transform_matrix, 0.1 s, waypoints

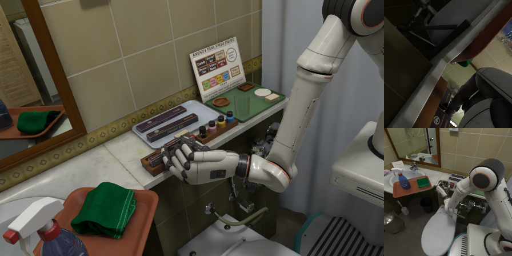R 528 456 62, 97 -11 19, 12 99 0, 27, tips 21 33 176, 22 99 178, 9 64 89, -15 61 79, -31 60 72. Base. Camera -34 878 577, 63 -55 -55, -71 -69 -12
matrix: 0.192 0.115 0.975 0.528 -0.023 0.993 -0.113 0.456 -0.981 0.000 0.193 0.062; gripper: 0.027; thumb: 0.021 0.033 0.176; index: 0.022 0.099 0.178; middle: 0.009 0.064 0.089; ring: -0.015 0.061 0.079; little: -0.031 0.060 0.072
base: 0.000 0.000 0.000

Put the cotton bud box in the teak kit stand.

matrix: 0.197 0.121 0.973 0.528 -0.030 0.993 -0.117 0.456 -0.980 -0.006 0.199 0.062; gripper: 0.013; thumb: 0.021 0.034 0.176; index: 0.022 0.098 0.178; ring: -0.015 0.062 0.079
